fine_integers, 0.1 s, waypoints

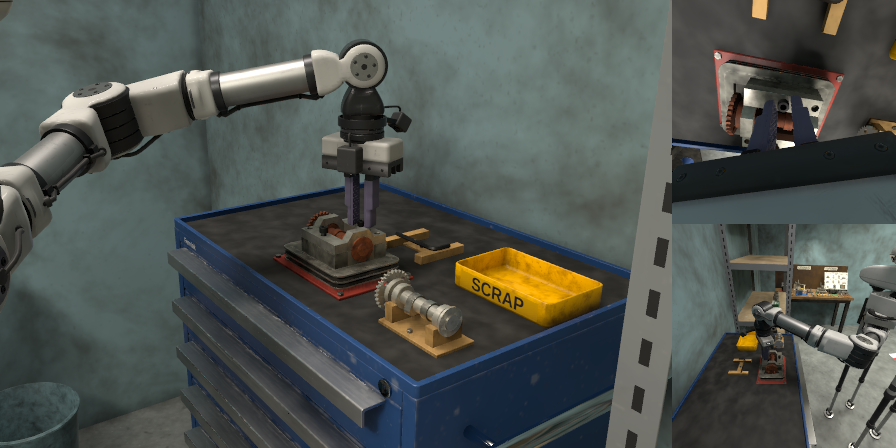R 791 -122 1039, 0 0 -100, 1 -100 0, 18. Base. Camera -35 -618 1357, 79 52 -32, 55 -84 -1
79101,-12172,103856,31372,218,-64,1760,0,0,0

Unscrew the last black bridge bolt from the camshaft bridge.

79115,-12079,103843,29634,-10340,-106,0,-14,-33,1
